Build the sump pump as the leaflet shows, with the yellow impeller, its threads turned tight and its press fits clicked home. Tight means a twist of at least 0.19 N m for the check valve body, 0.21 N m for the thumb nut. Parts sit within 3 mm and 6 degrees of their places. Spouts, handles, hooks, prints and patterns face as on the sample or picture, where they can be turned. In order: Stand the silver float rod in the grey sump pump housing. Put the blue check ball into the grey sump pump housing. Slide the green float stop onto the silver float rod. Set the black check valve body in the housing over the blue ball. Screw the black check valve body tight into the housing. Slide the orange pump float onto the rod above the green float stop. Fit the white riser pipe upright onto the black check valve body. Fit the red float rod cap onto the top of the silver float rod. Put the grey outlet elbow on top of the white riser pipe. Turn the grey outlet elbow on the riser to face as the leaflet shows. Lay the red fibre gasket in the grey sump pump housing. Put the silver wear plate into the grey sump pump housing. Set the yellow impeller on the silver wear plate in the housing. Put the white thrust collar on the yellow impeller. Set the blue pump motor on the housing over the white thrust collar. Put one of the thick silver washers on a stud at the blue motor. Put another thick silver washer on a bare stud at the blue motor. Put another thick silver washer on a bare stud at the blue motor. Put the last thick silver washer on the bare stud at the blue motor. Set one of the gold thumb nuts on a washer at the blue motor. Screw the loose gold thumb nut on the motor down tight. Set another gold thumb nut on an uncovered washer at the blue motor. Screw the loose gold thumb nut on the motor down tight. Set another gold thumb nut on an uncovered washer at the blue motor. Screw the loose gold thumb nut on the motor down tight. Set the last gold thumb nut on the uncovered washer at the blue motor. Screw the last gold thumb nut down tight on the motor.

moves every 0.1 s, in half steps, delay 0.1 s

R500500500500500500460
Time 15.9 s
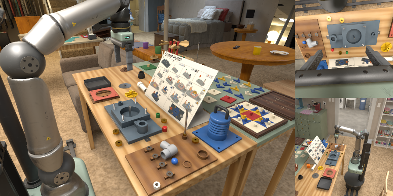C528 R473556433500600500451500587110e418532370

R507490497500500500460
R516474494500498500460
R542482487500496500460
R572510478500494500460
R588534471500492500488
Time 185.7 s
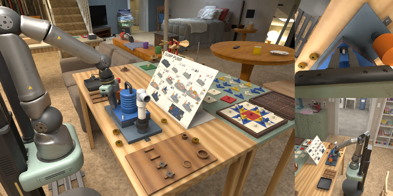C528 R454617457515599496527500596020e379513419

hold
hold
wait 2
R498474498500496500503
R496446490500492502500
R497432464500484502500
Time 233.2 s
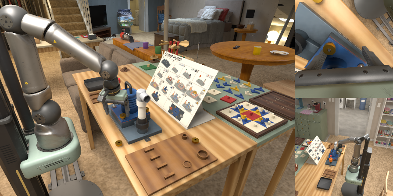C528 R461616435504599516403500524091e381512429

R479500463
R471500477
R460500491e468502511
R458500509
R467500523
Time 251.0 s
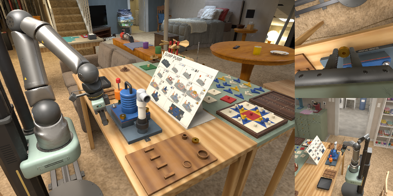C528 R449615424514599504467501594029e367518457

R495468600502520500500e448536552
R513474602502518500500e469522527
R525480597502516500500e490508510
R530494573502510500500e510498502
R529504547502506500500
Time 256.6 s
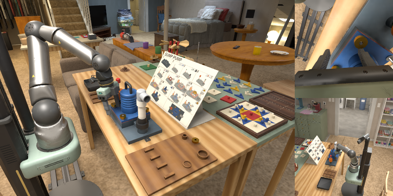C528 R455616444515599494540499592070e367529481

R460502507
R461500517
R467500523
R481500531e468524515
R497500538e482518513
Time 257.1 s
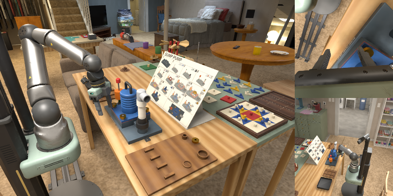C528 R445616445515599494539500592069e357534483

R515500538e500506508
R529500531
R538500513
R542498497
R526498491
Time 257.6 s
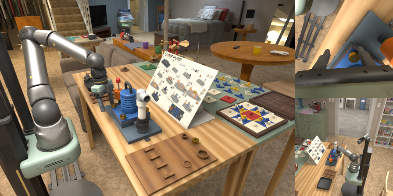C528 R448616453513599494537500593071e358534485

hold
R502500496
hold
R504500494
R514500486
R525500477
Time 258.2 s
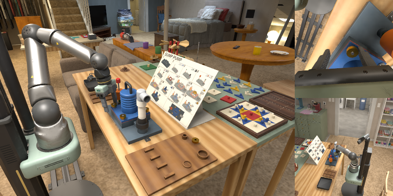C528 R451616452514599495538500592071e361533484

R517500464e528488495
R499500456
R479498457
R469498469
R484500484
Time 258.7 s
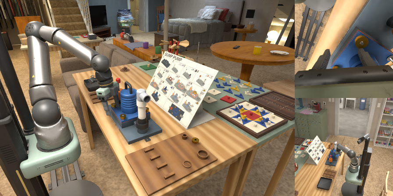C528 R455616444515599494540499592070e367530482

R506500490
R524500509
R525500531e514502506
R515500544e500512516
R501500546e483516518
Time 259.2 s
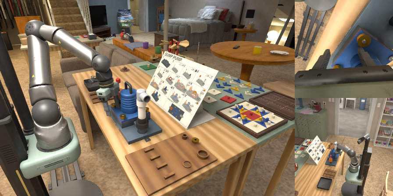C528 R456616445514599494539500592070e369529481

R483500540500498498500e466516515
R469500531500492500500e456514507
R477500521500468500500e469492475
R498500514500444500500e488468446
R504500508502432500500e502458432
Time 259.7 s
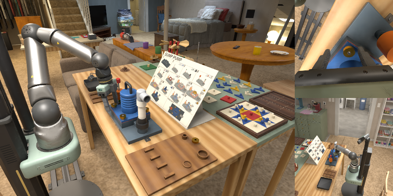C528 R452616454515599495528500596070e361531482

R504500508500430500500e508460430
R504498508500434500500e510464434
R504498508500442500500e514472444
R502500504500464500500e509484468
hold
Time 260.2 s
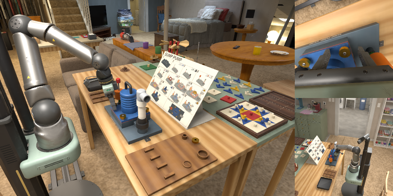C528 R453616457515599505467500594070e362521464

hold
R500500500500500500460
R500500500500500500460
R500500500500500500460
R500500500500502500470
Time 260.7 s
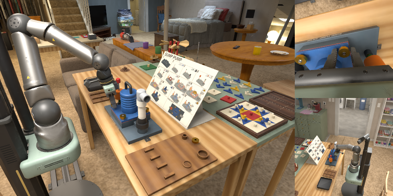C528 R453616457515599506462500592030e363520463

hold
R500500500500500500500
hold
hold
hold
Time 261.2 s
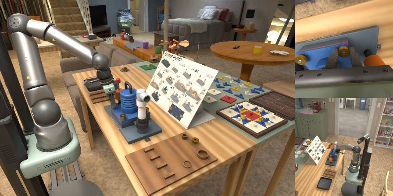C528 R453616457515599506462500593029e363520463

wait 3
R500500500500522500500
R500500500500544500500
R500500500500558500500e490530558
R500500500500566500500
R500500500500570500500e496542572
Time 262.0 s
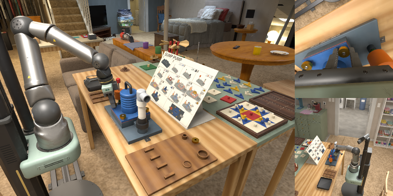C528 R453616457516599502489500599028e361524470

R500500500500570500500
R500500500500568500500e506550572
R500500500500568500500
R500500500498570500500
R500500500498568500500e518552561
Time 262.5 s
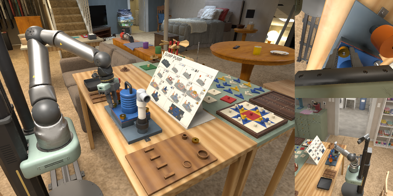C528 R453616457513599492553500585028e362537489

R500500500500560500500
R500500500500548500500
R500500500500528500500
hold
hold
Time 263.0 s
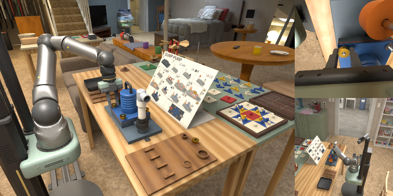C528 R453616457508599487586500550028e366546500

R500500500500500500510
hold
hold
hold
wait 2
R500500500500480500500e494492490
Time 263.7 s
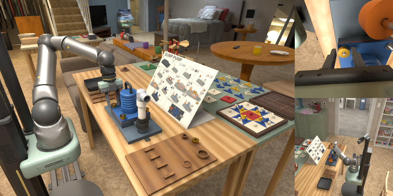C528 R453616457508599487587500550038e366547500

R500500500500456500500
R500500498500442500500
R500500498500434500500e482452447
R500500500500432500500
R500498500498430500500
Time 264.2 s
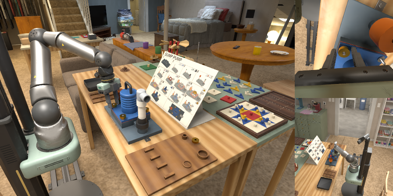C528 R453616457513599492554500584038e363538492

R500500500500430500500e492454432
R498500500500432500500
R500500500500432500500
R500500500500432500500e508460434
R500500500500440500500
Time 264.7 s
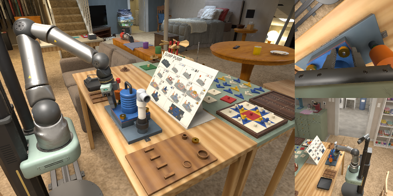C528 R453616457515599502491500600038e361526472

R500500500500452500500
R500500500500472500500
R500500500
hold
hold
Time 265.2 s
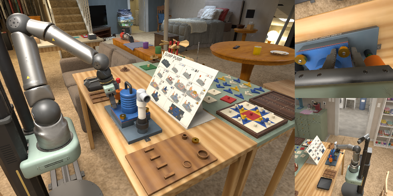C528 R453616457514599506462500592038e363520462

R500500500500500500462
hold
hold
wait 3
R500500500500518500500
R500500500500538500500e491520540
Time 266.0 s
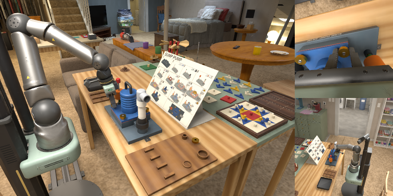C528 R453616457514599506462500592029e363520462

R500500500500552500500
R500500500500558500500
R500500500500554500500e494532558
R500500500500544500500
R500500500498524500500
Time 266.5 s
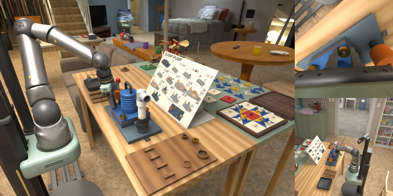C528 R453616457516599500500500600029e361527475

R500500500500508500500
hold
hold
R500500500500516500500
R500500500500534500500
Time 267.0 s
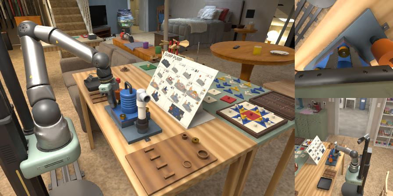C528 R453616457516599498516500599028e361529478

R500500500500548500500e505534550
R500500500500556500500
R500500500500554500500
R500500498500544500500
R500500498500528500500e509524528
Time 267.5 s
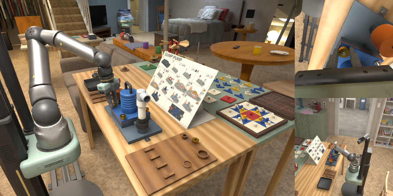C528 R453616457513599492552500585027e362536489

hold
hold
hold
hold
R500500500500504500510
hold
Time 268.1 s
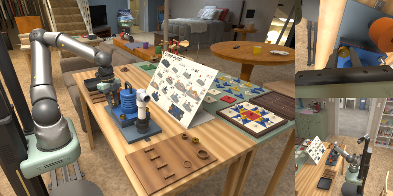C528 R453616457512599491561500579028e363539492

hold
hold
hold
hold
R496478488500498500503
R493458472500492500500
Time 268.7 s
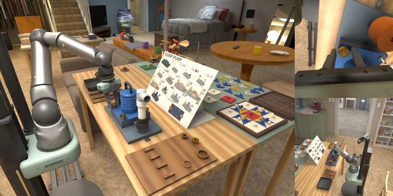C528 R453616457512599490563500578038e363539493

R488458442500484502500
R489466414500478504500e511462456
R495474400500474504500e526454447
R505480396500470504500e536448437
R515488396500468502500e546444425
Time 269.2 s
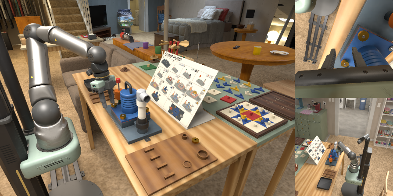C528 R451606439512599493549501587041e364531482

R525492397500466502500e553444414
R535496399500464502500e557448402
R543500401500462502500e559456390
R553504410500460502500e560462380
R565506416500460502500e558472372
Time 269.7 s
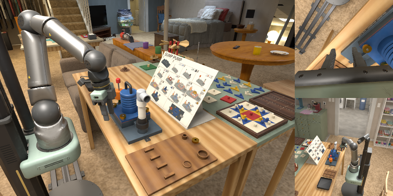C528 R459604411511599498517500598041e379516456

R574510424500460500500
R580512432500460500500
R590514445500460500500
R597516455500460498500
R601518467500458498500
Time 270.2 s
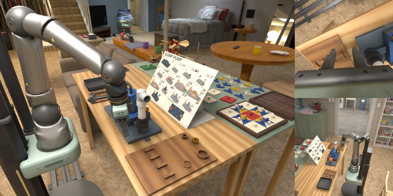C528 R479607391509600503479499598041e395513418

R603520479502458498500
R606520493502460498500
R606520503500462496500
R606520515500464496500e584560446
R603520523502466496500
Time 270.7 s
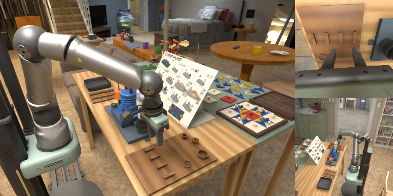C528 R508612386509599508443499582041e417526391

R601520533502466496500
R599520543500468496500
R593520551500470496500
R584520555502474496500
R568520554502480498500
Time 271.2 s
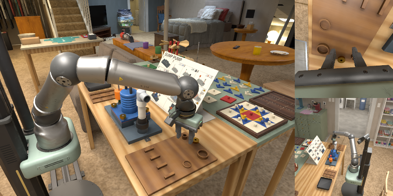C528 R535618395508599512420499560041e441544387

R551518546500484498500
R527508527
hold
hold
hold
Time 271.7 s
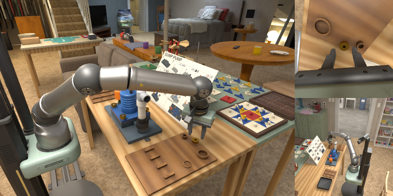C528 R547621405508599513414500551041e452553392

R500518502
R500534504
R500538502e504514488
R500530500
R500518500
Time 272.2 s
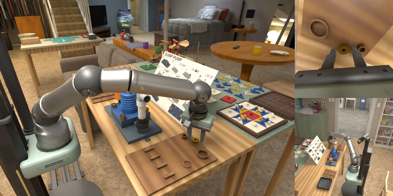C528 R546627405508599513414500551041e453555390

R500506502
hold
hold
R500500500500500500460
hold
hold
